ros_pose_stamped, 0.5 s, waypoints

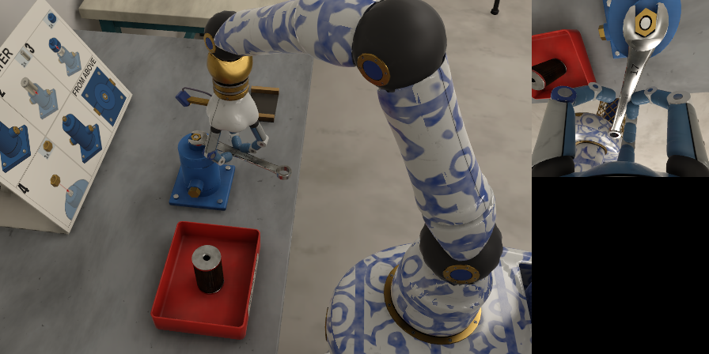R 426 -207 144, 0 8 -100, -62 -78 -6, 24, tips 0 -16 131, 13 19 134, -1 22 133. Base. Camera 281 442 861, 8 -64 -76, -99 -13 0
pose: {position: {x: 0.4255, y: -0.2074, z: 0.1441}, orientation: {x: -0.943, y: 0.330, z: 0.015, w: 0.035}}
gripper: {position: 0.0241}
thumb: {thumb_x: 0.0000, thumb_y: -0.0161, thumb_z: 0.1310}
index: {index_x: 0.0125, index_y: 0.0186, index_z: 0.1336}
middle: {middle_x: -0.0013, middle_y: 0.0217, middle_z: 0.1333}
base: {forward: 0.0000, left: 0.0000, turn_left: 0.000}

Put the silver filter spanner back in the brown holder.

pose: {position: {x: 0.4389, y: -0.1839, z: 0.1420}, orientation: {x: -0.917, y: 0.396, z: 0.011, w: 0.040}}
gripper: {position: 0.0102}
thumb: {thumb_x: 0.0000, thumb_y: -0.0154, thumb_z: 0.1305}
index: {index_x: 0.0080, index_y: 0.0049, index_z: 0.1293}
middle: {middle_x: -0.0021, middle_y: 0.0014, middle_z: 0.1285}
base: {forward: 0.0001, left: -0.0001, turn_left: -0.001}
